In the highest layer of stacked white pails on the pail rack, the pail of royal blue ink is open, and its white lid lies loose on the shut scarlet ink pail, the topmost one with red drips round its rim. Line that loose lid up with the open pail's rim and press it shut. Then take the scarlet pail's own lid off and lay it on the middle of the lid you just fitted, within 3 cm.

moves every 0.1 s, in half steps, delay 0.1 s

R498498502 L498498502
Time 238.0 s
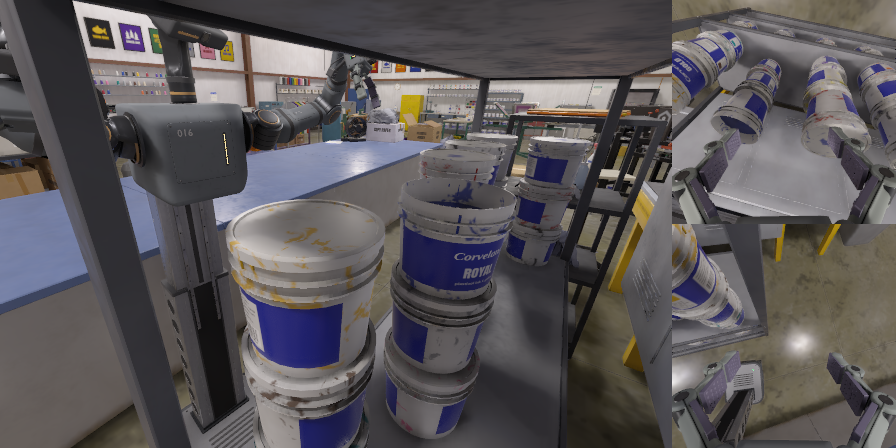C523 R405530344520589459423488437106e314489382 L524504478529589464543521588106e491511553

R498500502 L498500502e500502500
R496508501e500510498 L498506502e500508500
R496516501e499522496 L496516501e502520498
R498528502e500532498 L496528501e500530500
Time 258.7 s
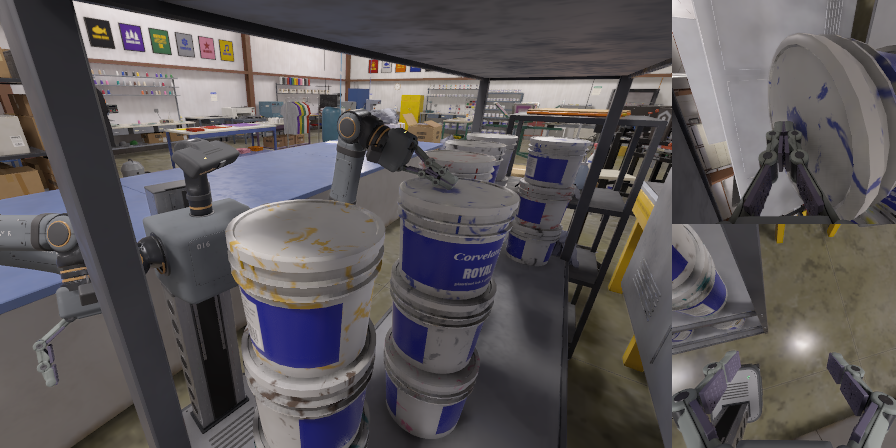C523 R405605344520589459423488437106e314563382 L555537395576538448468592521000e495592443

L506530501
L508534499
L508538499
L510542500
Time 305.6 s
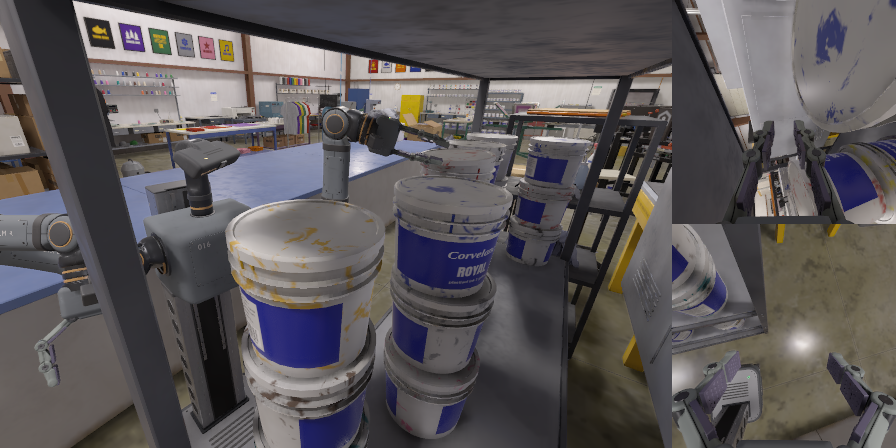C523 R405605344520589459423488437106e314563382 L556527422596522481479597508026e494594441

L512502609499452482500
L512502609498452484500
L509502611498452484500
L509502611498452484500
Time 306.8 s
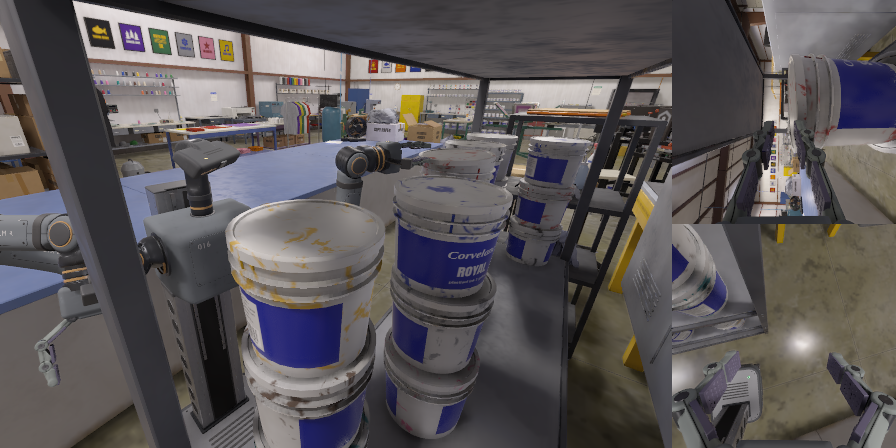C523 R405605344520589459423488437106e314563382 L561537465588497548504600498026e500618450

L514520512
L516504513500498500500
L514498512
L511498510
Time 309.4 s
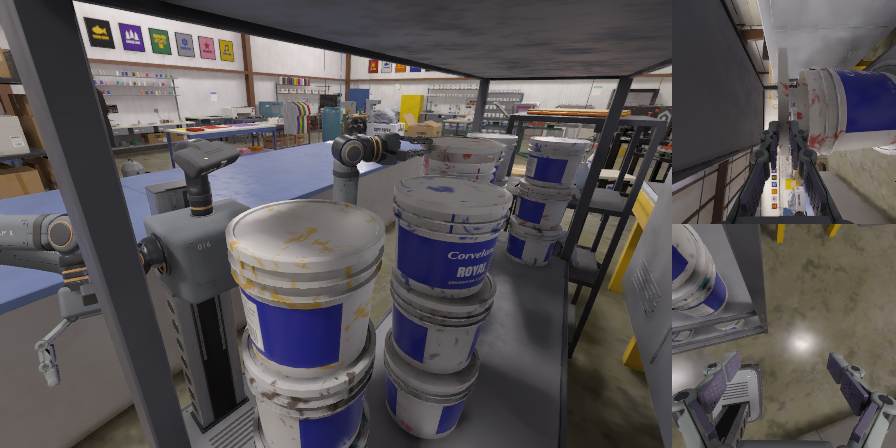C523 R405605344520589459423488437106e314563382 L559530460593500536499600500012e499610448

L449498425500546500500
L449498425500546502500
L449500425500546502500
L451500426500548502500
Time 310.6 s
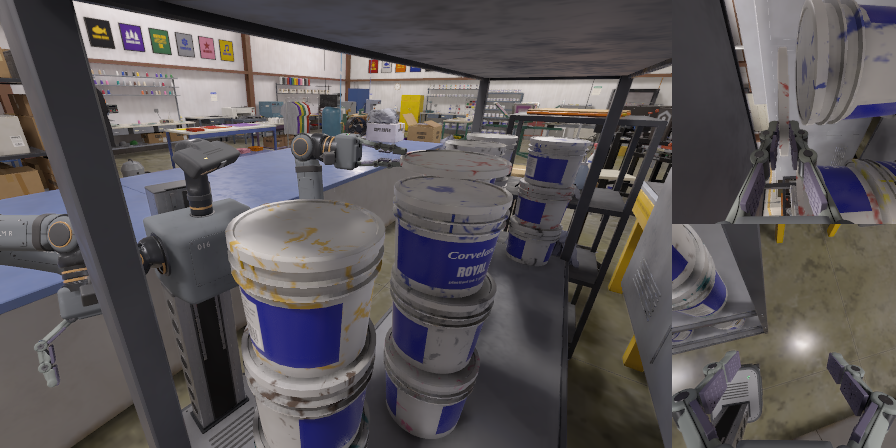C523 R405605344520589459423488437106e314563382 L534530420590502457499600502012e485609435

L473518462498526502500
L487530478
L498536490500508500500
L502532498
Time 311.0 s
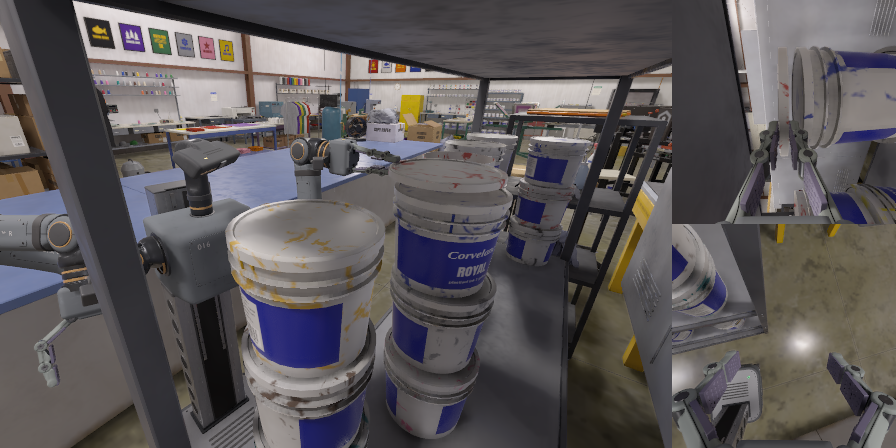C523 R405605344520589459423488437106e314563382 L529534413583502444499600501012e483612434

L504526501
hold
L502506502
hold
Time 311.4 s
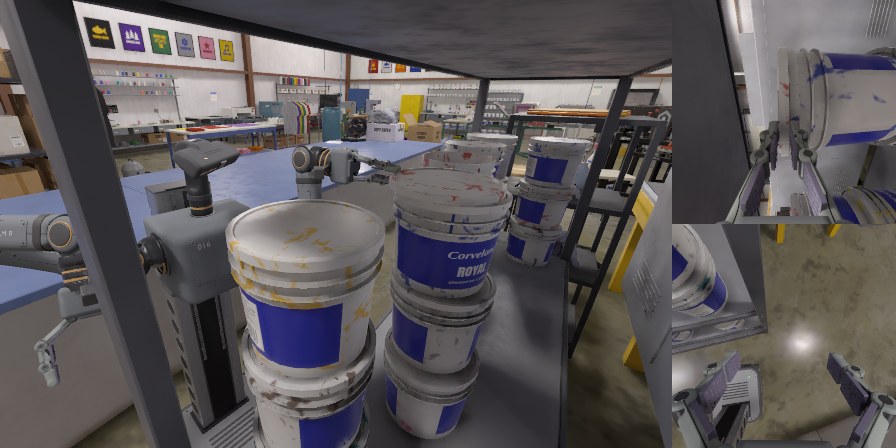C523 R405605344520589459423488437106e314563382 L530538413583502444499600502012e482617435

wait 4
L501500504
hold
hold
hold
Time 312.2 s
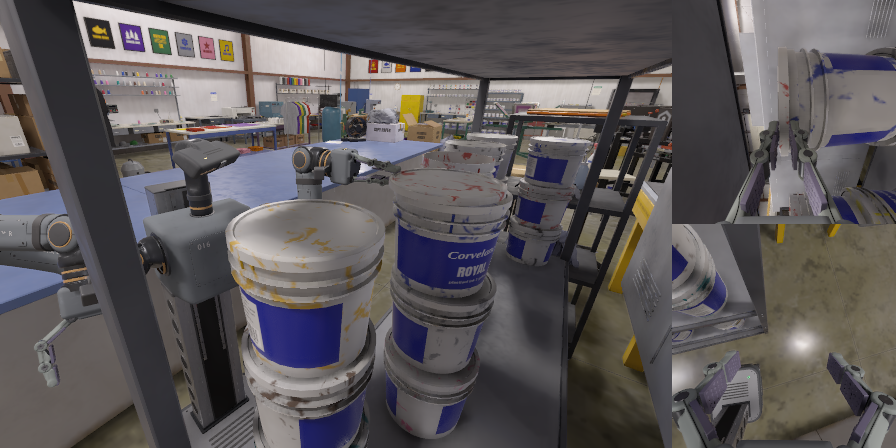C523 R405605344520589459423488437106e314563382 L530538412582502443499600501012e482617435

L505500507502498502500
L509500507
hold
L507500507502498500511
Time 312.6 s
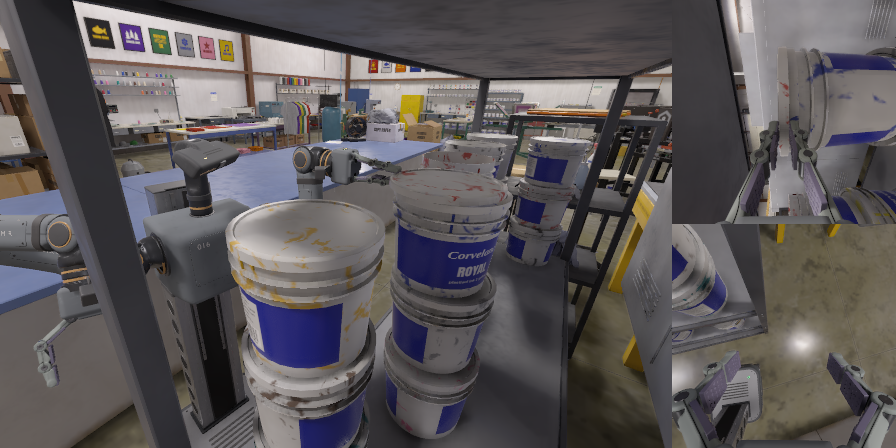C523 R405605344520589459423488437106e314563382 L531538413582502443498600501012e483617435

hold
hold
hold
hold
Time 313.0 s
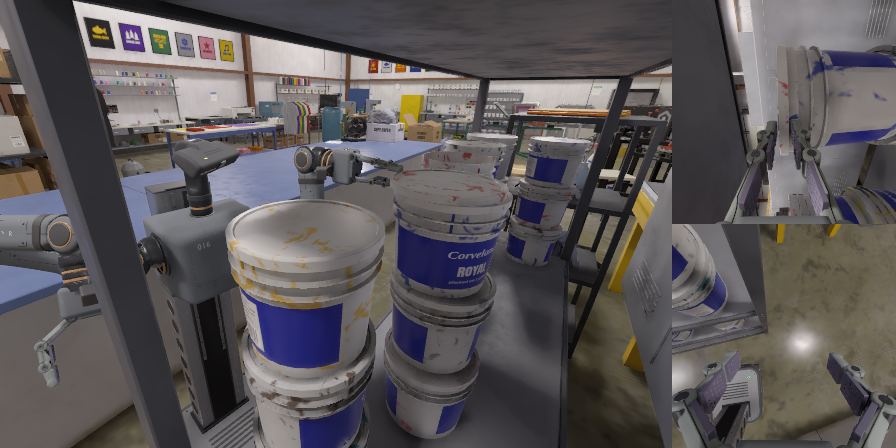C523 R405605344520589459423488437106e314563383 L531539413583503444498600502023e484617436

hold
hold
hold
hold
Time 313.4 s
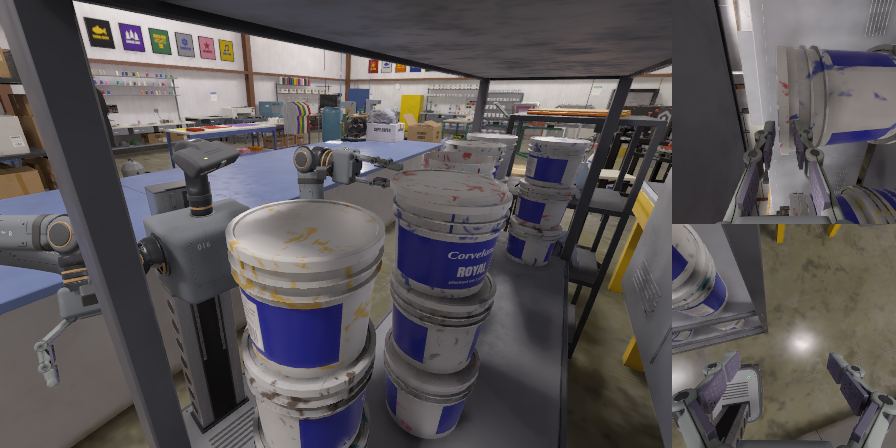C523 R405605344520589459423488437106e314563382 L531538413583503444498600502023e483617436

L490498511
L479496517
L477478517
L485462508
L498464500
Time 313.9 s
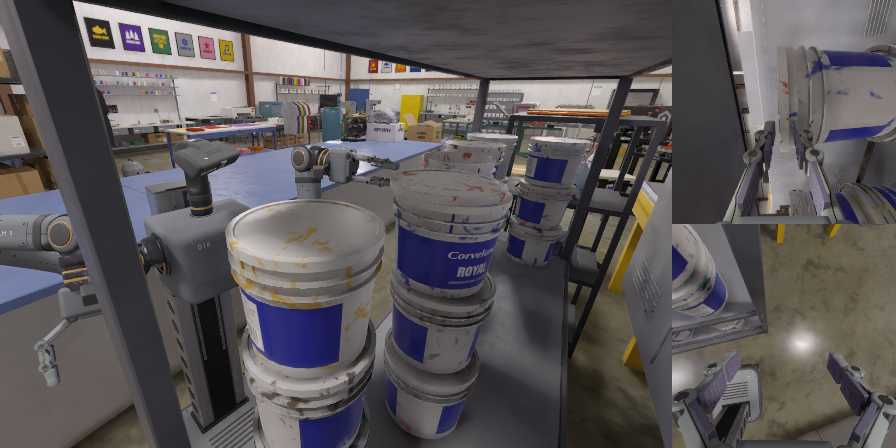C523 R405605344520589459423488437106e314563382 L529538414583503444498600502023e482616435

L511480494
L517492493
L519498493
hold
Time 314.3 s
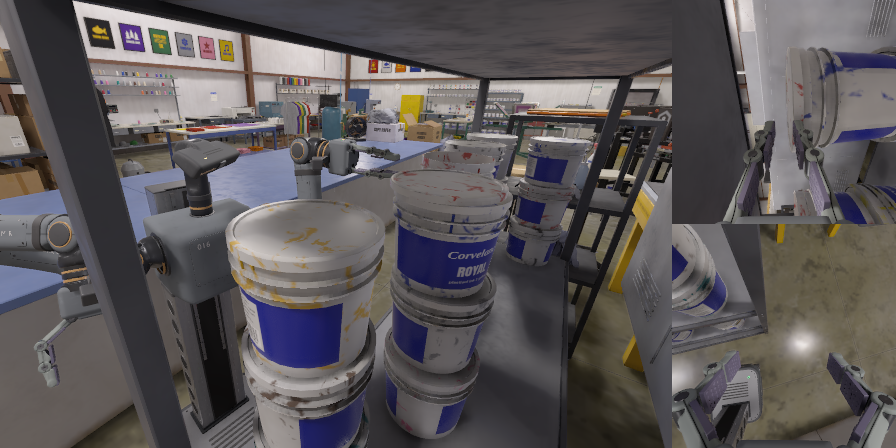C523 R405605344520589459423488437106e314563382 L530533413583503444498600502023e484612435

hold
L488498510
L473498520500500500517
L457494532
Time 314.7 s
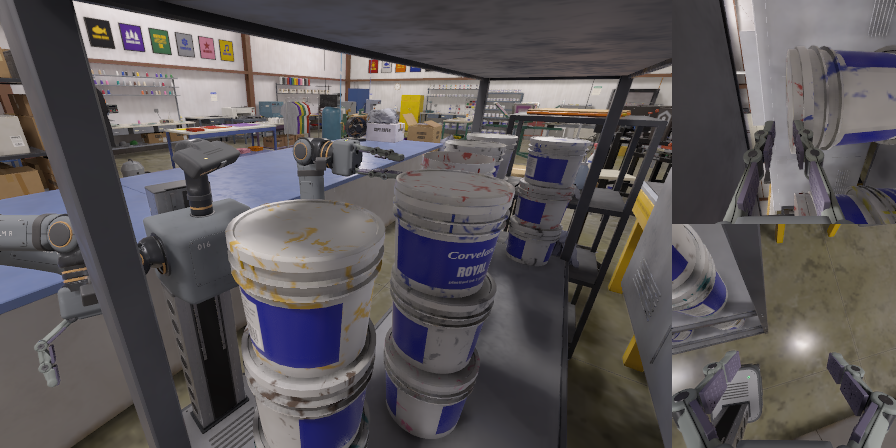C523 R405605344520589459423488437106e314563382 L531533413583503444498600502023e485612435

L447490541
L440486546
L438486547
L445490540
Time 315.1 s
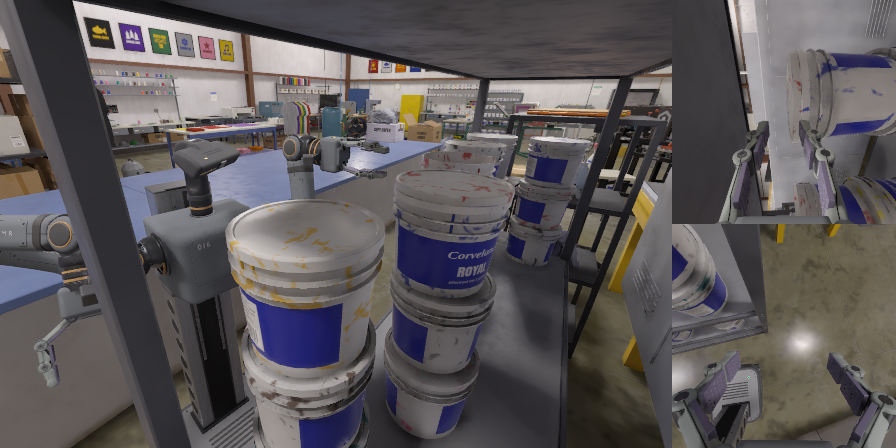C523 R405605344520589459423488437106e314563383 L523532418583503444498600502040e480609432

L459492532
L477496519500500502500
hold
hold
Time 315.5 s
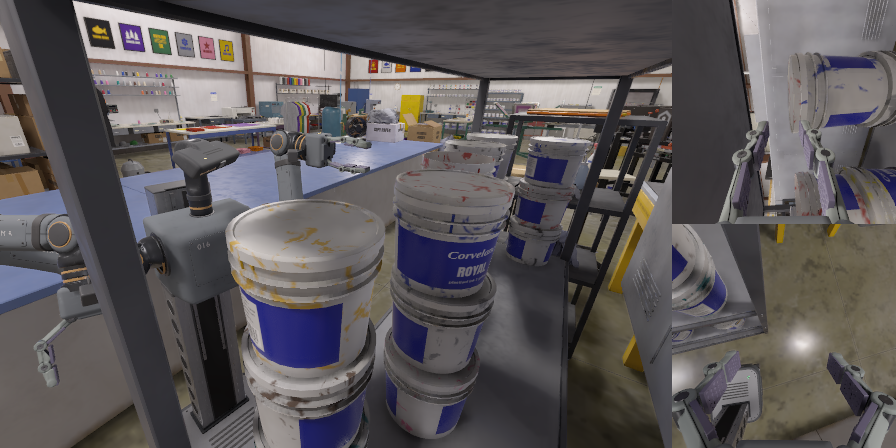C523 R405605344520589459423488437106e314563383 L514531423583503444498600502040e474605429

hold
hold
hold
hold
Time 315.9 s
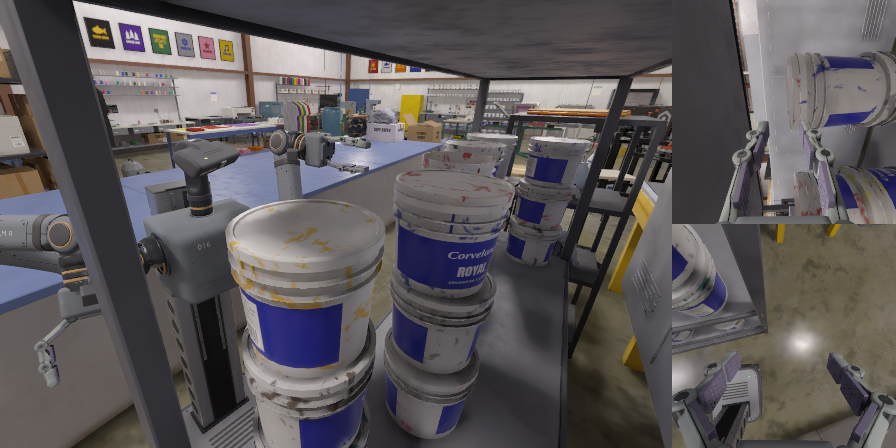C523 R405605344520589459423488437106e314563383 L514531423583503444497600502040e474605428

hold
hold
hold
hold
